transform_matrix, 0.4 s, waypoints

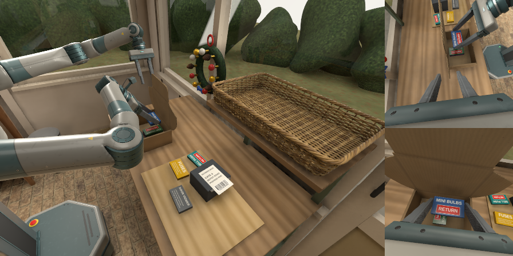R 693 -44 133, 65 -4 -76, -6 -100 0, 98. L 766 154 237, -2 -42 -91, -100 4 1, 50. Base. Camera 427 -770 642, 46 64 -61, 83 -56 3
right matrix: 0.761 -0.061 0.645 0.693 -0.047 -0.998 -0.039 -0.044 0.647 -0.001 -0.763 0.133; gripper: 0.098
left matrix: -0.037 -0.999 -0.024 0.766 -0.907 0.043 -0.419 0.154 0.420 0.006 -0.908 0.237; gripper: 0.050
base: 0.000 0.000 0.000

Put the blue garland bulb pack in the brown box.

right matrix: 0.763 -0.061 0.644 0.695 -0.046 -0.998 -0.041 -0.025 0.645 0.002 -0.764 0.117; gripper: 0.094
left matrix: -0.038 -0.999 -0.023 0.766 -0.907 0.045 -0.419 0.154 0.420 0.005 -0.907 0.237
